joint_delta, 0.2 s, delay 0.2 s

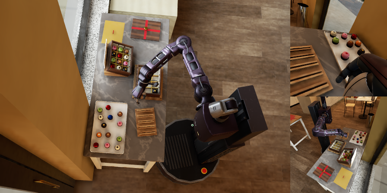R joints 80 90 -94 120 106 -43 -7, 377 -257 907, -18 27 -95, 85 53 -1, 21, tips 13 16 104, 13 63 105, 5 36 62, -8 34 56, -18 33 50. Torso joints 626. Base. Camera 610 319 2683, -14 -32 -94, -98 20 8

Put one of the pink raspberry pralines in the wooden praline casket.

R550310472398417512613501t501500500i500500500m500500500r500501500l500500500 B500500500
